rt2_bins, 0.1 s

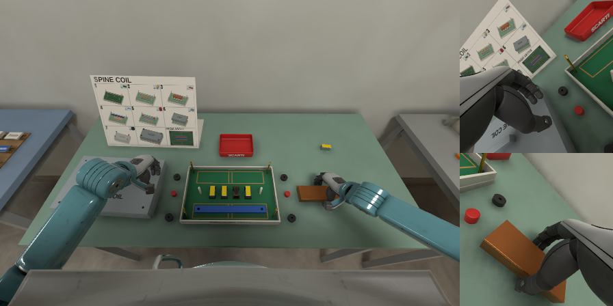R 393 -343 25, 0 0 -100, 100 -1 0, 70, tips 15 4 125, 24 89 126, 6 89 125. L 396 253 127, 0 0 -100, -100 1 0, 34, tips 15 -22 124, 24 -71 125, 7 -71 125. Base. Head 0 53. Camera 101 0 667, 60 0 -80, 0 -100 0

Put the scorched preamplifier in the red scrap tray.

0 128 131 138 128 128 126 68 128 128 128 128 128 128 128 128 128 128 128 128 128 128 128 165 128 128 128 128 128 128 128 128 128 128 128 128 128 128
